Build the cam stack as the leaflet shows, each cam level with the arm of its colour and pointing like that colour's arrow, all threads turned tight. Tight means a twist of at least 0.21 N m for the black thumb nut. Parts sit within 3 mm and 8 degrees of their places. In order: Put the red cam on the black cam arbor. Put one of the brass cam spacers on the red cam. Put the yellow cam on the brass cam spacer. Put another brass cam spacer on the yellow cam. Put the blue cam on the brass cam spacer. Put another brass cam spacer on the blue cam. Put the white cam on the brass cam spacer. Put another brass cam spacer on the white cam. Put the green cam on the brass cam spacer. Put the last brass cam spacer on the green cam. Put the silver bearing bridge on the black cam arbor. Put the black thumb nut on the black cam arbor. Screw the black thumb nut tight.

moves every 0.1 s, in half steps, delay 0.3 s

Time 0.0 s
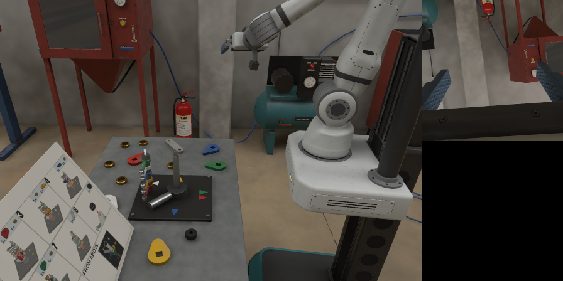C528 R523567533477547585403495477110e615492470

hold
R492504498494500502500
R478510492486502504496
R452524483472506506500
R425538471458510509497
R405548460446512513500
R397552454440514515496
R395550450440516517500
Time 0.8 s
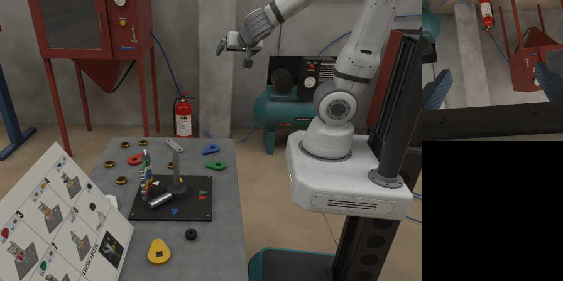C528 R514571529478560577402488482103e607490471

R393550446440518517496
R395548444440518515500
R395548444440520515496
R395548446438522515500
R395548446438522513495
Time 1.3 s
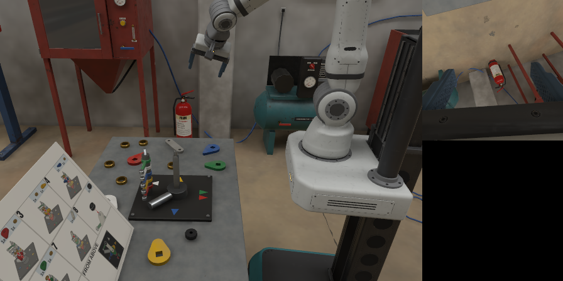C528 R486585515477590537405472510091e583489476

R395546446436522513500
R393544444436524511494
R393542446436524511500
R391540446436522509495
R395536450438520509500
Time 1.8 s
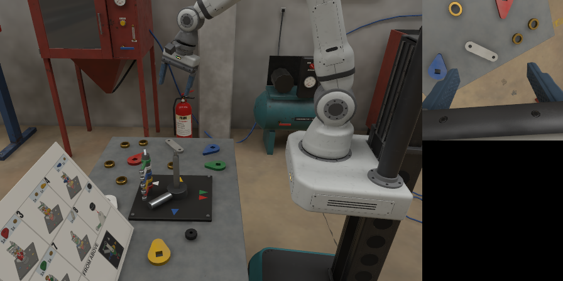C528 R462595502472596496412476541080e558495483

R397532452444518509500
R417524461456514507500
R442516471470508505500
R470508483484504504500
R488504492492502502497
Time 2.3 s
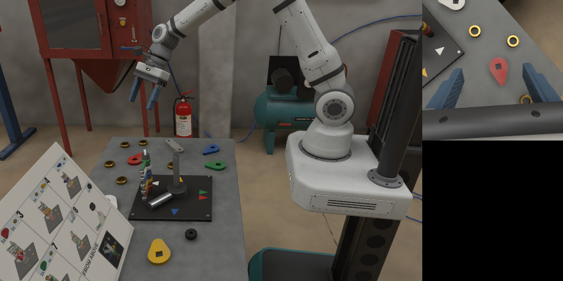C528 R436604490463583458422496562075e535508492

R498500498498500500497
R502500500500500500497
R502500502500500500497
hold
R500498500
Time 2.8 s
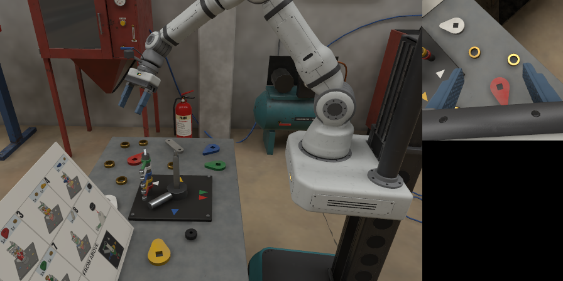C528 R432605488461579452423500563072e532511493

hold
hold
hold
R500502500
R500508500e500508500
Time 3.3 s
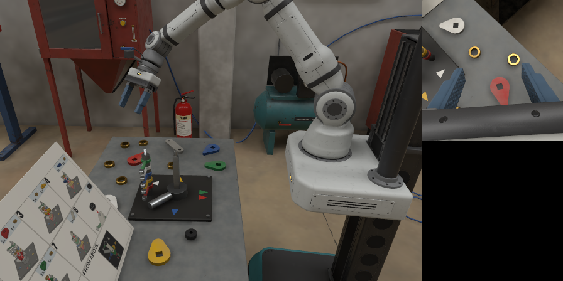C528 R432605488461579452423500564072e532511493

R502520500e500520500
R502534500e502534500
R500546500e500544500
R500556500e496550500
R500556500e496550500
R500550500e498546500
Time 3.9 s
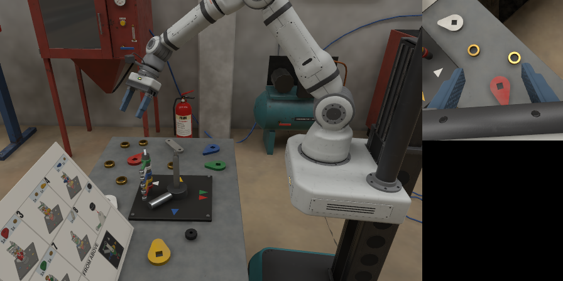C528 R433611488461579452423500564072e532517493

R500544500e500544500
R500542500e500544500
R502544500e502544500
R502544500e502544500
R500542500e502544500
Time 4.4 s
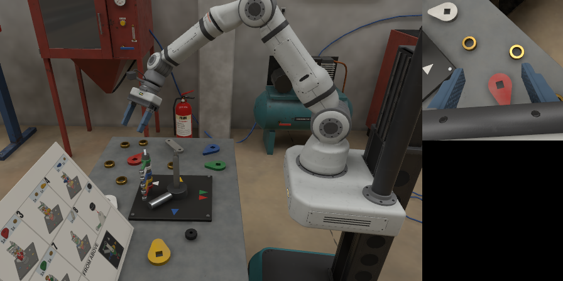C528 R432624488461579452423500564072e531528493

R500542500e500544500
R500542500e500544500
R500542500e502544500
R500542500e502544498
R500536500e504542498
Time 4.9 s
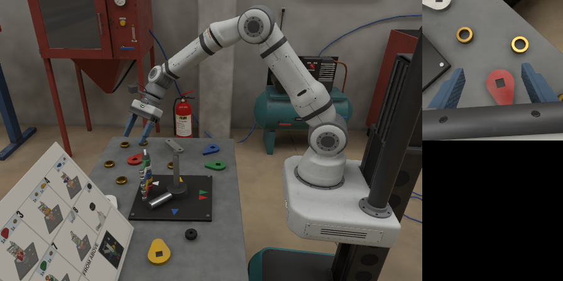C528 R433635488461579452423500564072e531539493

R502524500e504532498
R500510500
hold
hold
hold
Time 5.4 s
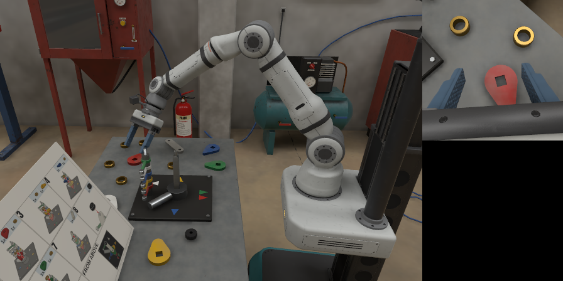C528 R433642488461579452423500564072e532548493

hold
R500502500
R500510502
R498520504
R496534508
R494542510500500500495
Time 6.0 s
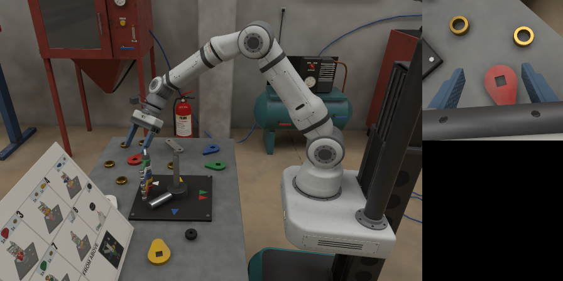C528 R432643488461579452423500564072e531548493

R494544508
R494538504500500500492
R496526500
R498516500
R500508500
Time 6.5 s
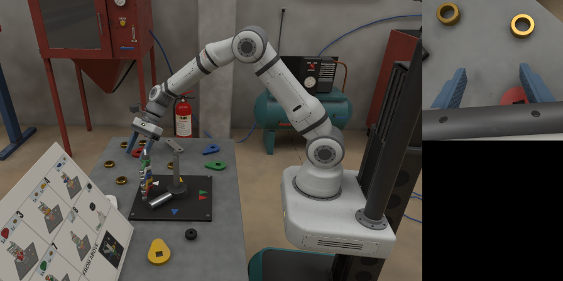C528 R431652490461579452423500563064e527553495

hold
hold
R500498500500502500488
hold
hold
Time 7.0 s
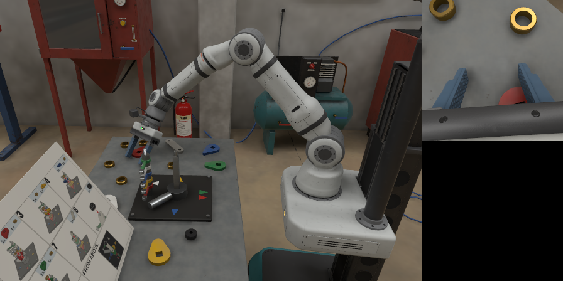C528 R431655490461579452423500563064e526554495

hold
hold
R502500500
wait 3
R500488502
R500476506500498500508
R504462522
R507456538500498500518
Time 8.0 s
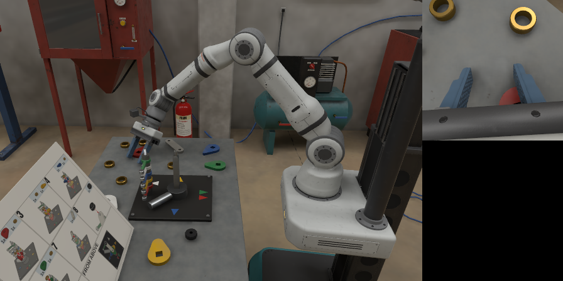C528 R431654490461579453423500564052e526553495

R509456554502496500500
R509460558502496500504
R507472548
R505482532500498500500
R502492514
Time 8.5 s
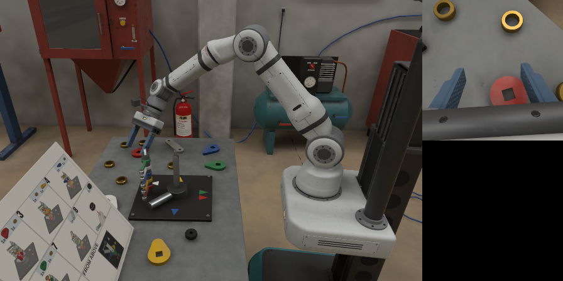C528 R432644499462579452422500562073e530551499

R500498506
hold
hold
R500504500
R500518500e500518500
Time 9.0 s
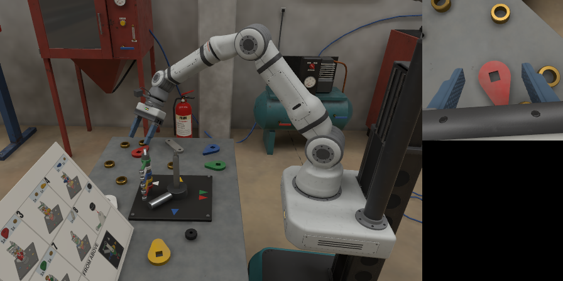C528 R433642504462579452421500561073e531551500

R500532500e500534500
R500540500e502544500
R500530500e502534500
hold
hold
hold
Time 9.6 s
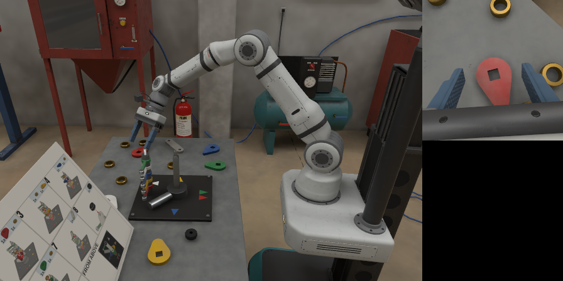C528 R433648504462579452421500561073e530558500

hold
hold
hold
R498506496
R496514494500500500494
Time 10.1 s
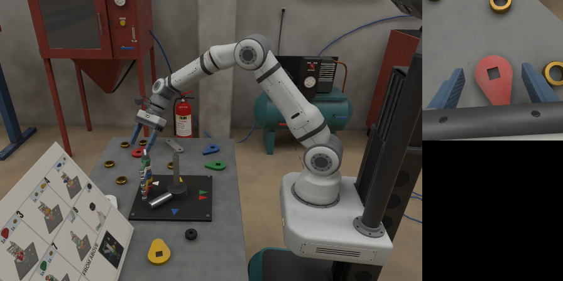C528 R433649504462579452421500561073e531559500

R494522494
R494522496498498500491
R498518496
R498512498
R500506500
R500502500
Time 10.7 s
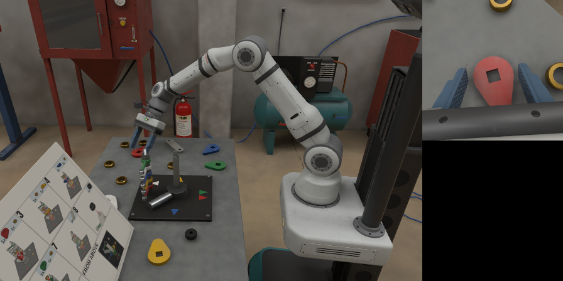C528 R432653503463579451421500561064e528561501

hold
R500498500500500500488
hold
hold
hold
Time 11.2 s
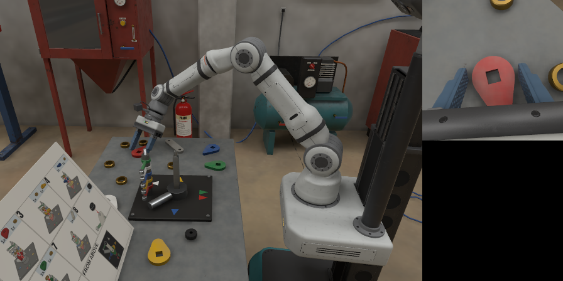C528 R431654502463579451420500561063e528561501

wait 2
R502486498500504500500
R504468494500508500500
R510438484502516500500
R518418472502524500500
R529412454500532500500
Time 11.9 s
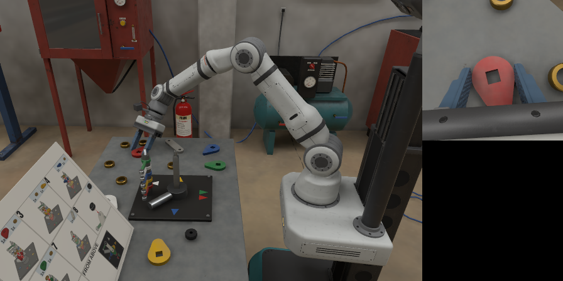C528 R432653502462579451421500562053e529560500

R537422439500536500500
R543436431500540500500
R545440427500540500500
R549444425500540500500
R547446425500538500500
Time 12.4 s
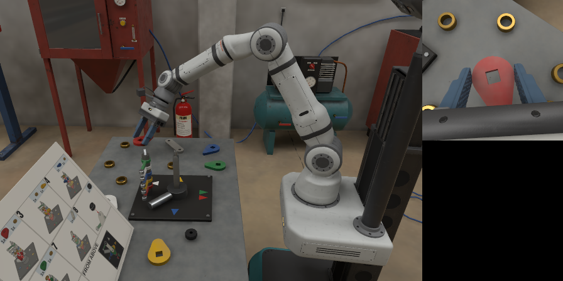C528 R438635492451579463439500579053e548545487

R549450425500538500500
R547452429500536500500
R545458433498534500500
R541464439498530500500
R539470441498528500500
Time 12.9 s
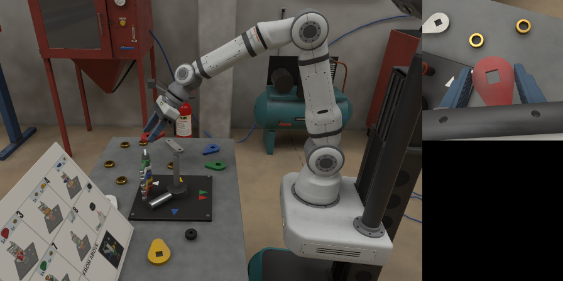C528 R450622474442579482469499595053e571536476

R539472439500528500500
R543474435500530498500
R545474433500530500500
R549478427498530500500
R551480425498530500500
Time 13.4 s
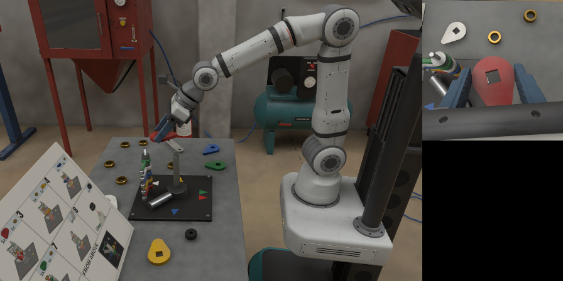C528 R462613457439579499496499600053e584534473

R541488439498524500500
R525492460500514500500
R512498482500506500500
hold
hold
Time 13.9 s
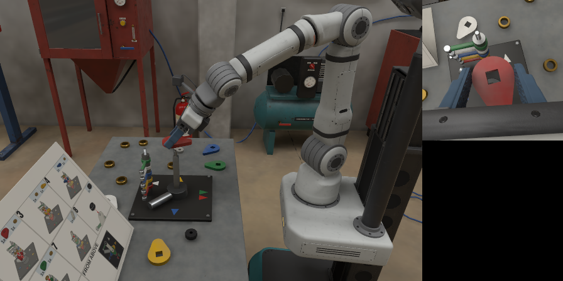C528 R472609442440579511517499599053e588534472

R500500500498500500500
R500498500
hold
R500506502
R500518504
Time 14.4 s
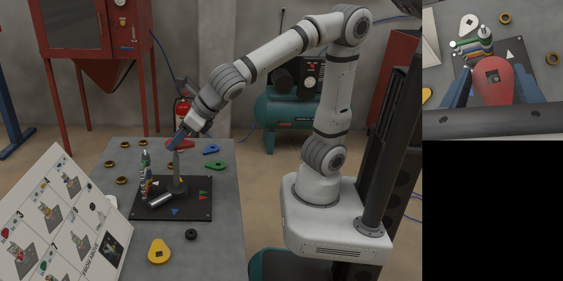C528 R473609440440579512518499598053e588534472

R502528506500500498490
R502536506500500498490
R502536502498500500490
R500534500
R500530500500500500500
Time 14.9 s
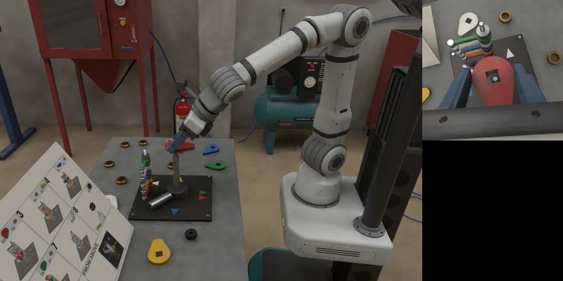C528 R473613441441580512518499598053e587534472

R500532500
R500540498
R500554498
R500566500
R500570498
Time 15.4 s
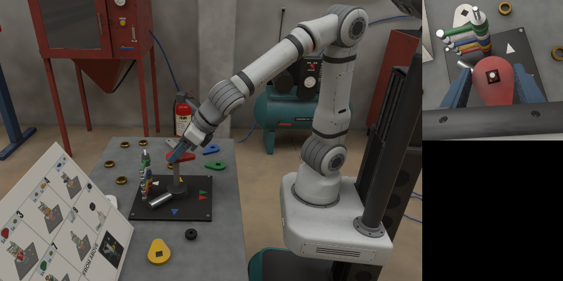C528 R473622442440579512519500598053e584534470

R500568498
R500568498
R500558498
R500542498
R500520498
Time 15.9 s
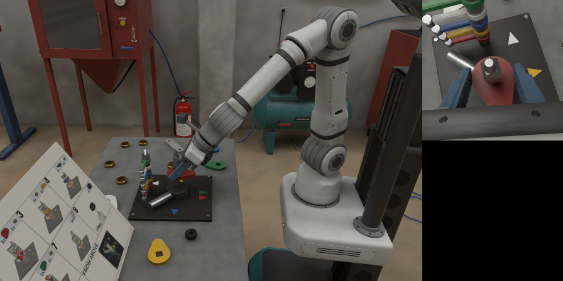C528 R473637442440579512519499598053e575535466

R500508498
hold
hold
R500500500
hold
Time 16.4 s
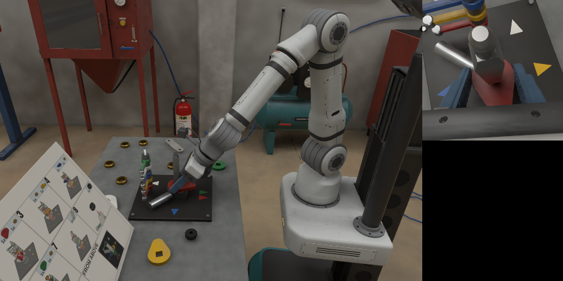C528 R473645442440579512519499598053e571536465

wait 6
R500500500500500500512
hold
hold
hold
hold
hold
R500496500
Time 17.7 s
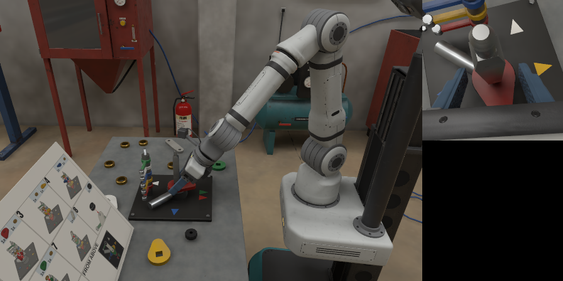C528 R473645442440579512519499598065e571536465

R500488500e500488500
R500472500e500472500
R500462500e498460500
R500464500e498462500
R500478500e498476500
hold
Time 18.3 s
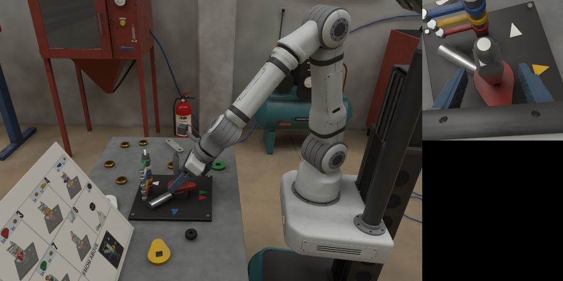C528 R473640442440579512519499598065e571532465

hold
R500496500
R502484500
R504468500
R504438502
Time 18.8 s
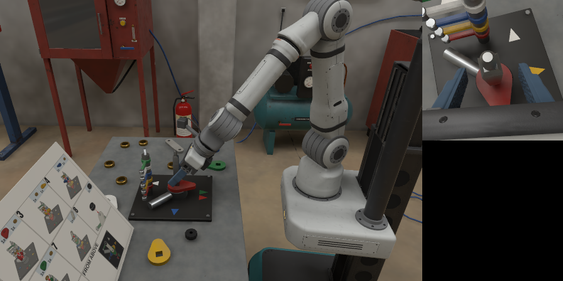C528 R473637442440579512519499598065e571529465

R500414510500500500496
R482406524
R463416537500500500496
R441442549500498498500
R431470557
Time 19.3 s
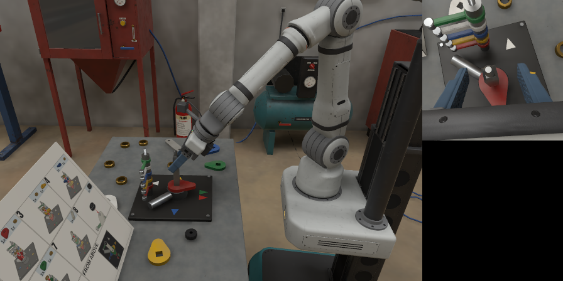C528 R473622444440579512518500598061e581527469

R419502563
R413524562502498500500
R413540562
R415548561500498500497
R417554559500498500500
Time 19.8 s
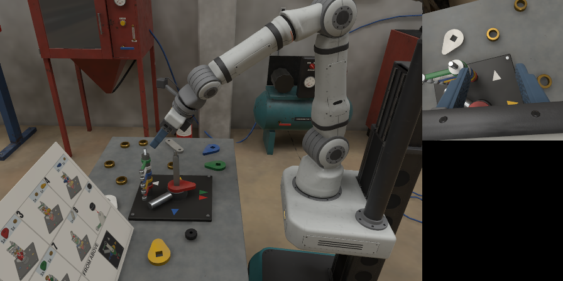C528 R453617459441580510517499599057e571528469

R419558559500498500500
R419560557500498500500
R421562557500498500500
R421562555500498500500
R423562553500498500500
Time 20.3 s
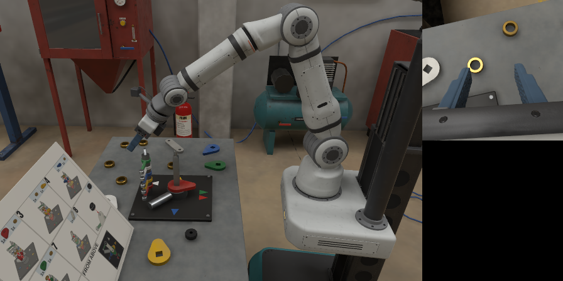C528 R434629471442581509515500599054e549536471

R427560545500498500500
R435558535
R452548521
R470532509
R486514504
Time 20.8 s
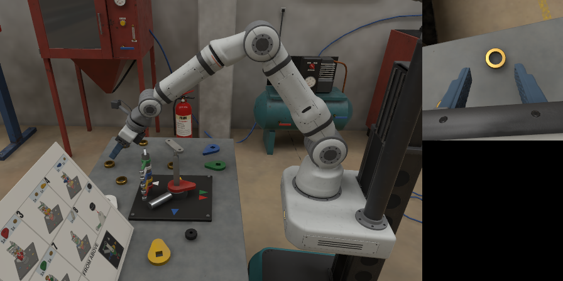C528 R415645483442581508514500599054e529548476

R496504502
hold
hold
hold
R496506498
R492514496500498500494
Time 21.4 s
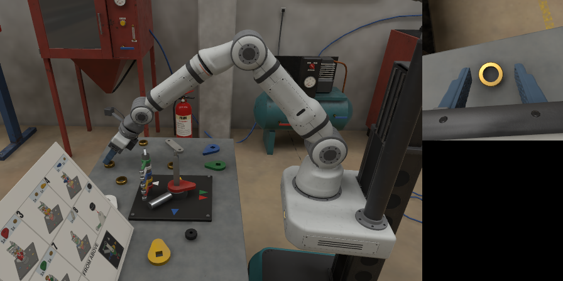C528 R411649485442581508514500599054e524552477

R492522496
R494524496500500500494
R498518498
R498514498
hold
hold
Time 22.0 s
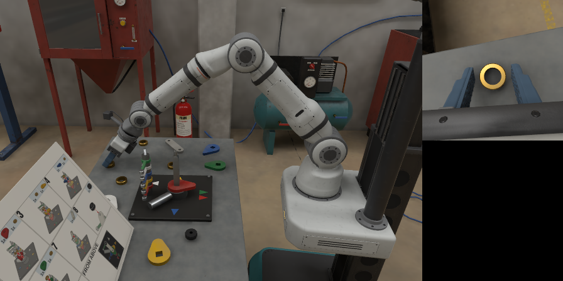C528 R410653484442581508513500599046e521555477

hold
R500500500500500500485
hold
hold
hold
hold
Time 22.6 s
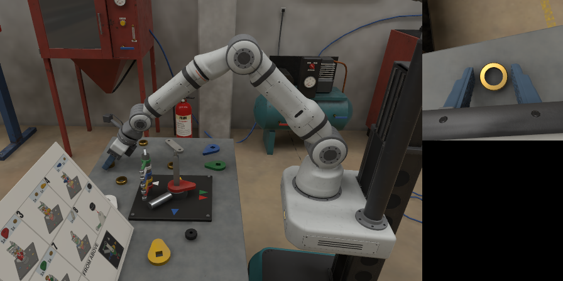C528 R410655484442581508513500599044e521555477

hold
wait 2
R502484500
R506468498
R516440490
R528422482
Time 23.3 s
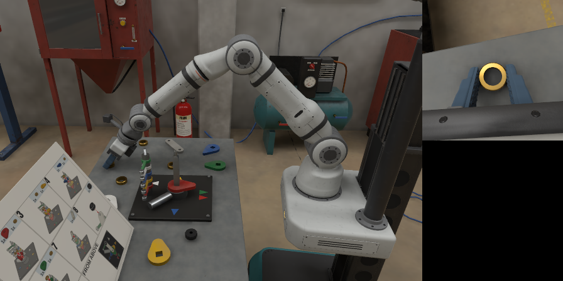C528 R410654484442581508513500599033e521555477

R543410471
R559416461
R571426451
R575432447
R579438447
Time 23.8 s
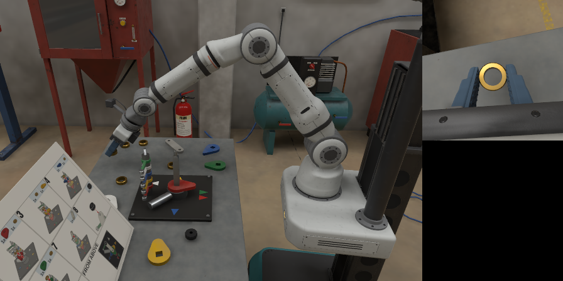C528 R418636479442581508513500599033e534544474

R581444445
R585450443
R585454441
R587460440
R589464440
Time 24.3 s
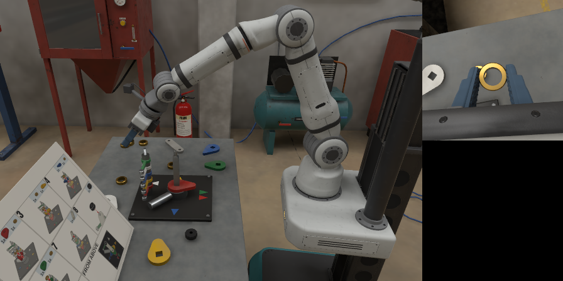C528 R438621465442581508513500599033e555533470

R589468440
R589470440
R587476440500500500500
R581480443
R561486457
